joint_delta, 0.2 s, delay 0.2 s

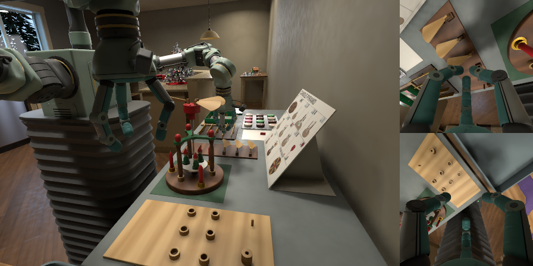R joints 122 64 -103 109 -117 126 -18, 420 -365 286, 1 -2 -100, -95 -32 -1, 67, tips 0 -42 147, 36 21 146, -37 21 147. L joints 102 27 -109 99 -118 104 -55, 502 162 129, -1 19 -98, -3 -98 -19, 13, tips 0 15 146, 13 -8 147, -12 -7 146. Torso joints 385. Base. Camera 614 -660 401, -24 91 -33, 97 24 -4

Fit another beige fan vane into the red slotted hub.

R500500500500500500500501t500499500i501501500m500500500 L441495486493464453534501t500499500i500500500m500500500 B500500500
